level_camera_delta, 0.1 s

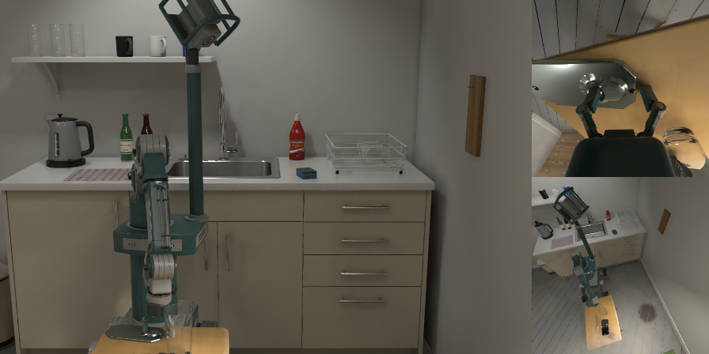R -310 801 1630, -11 99 2, 97 11 -21, 57. Base. Camera 810, 0 21 98, 100 0 0

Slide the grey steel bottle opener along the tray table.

R500503500500500501480 B500500500
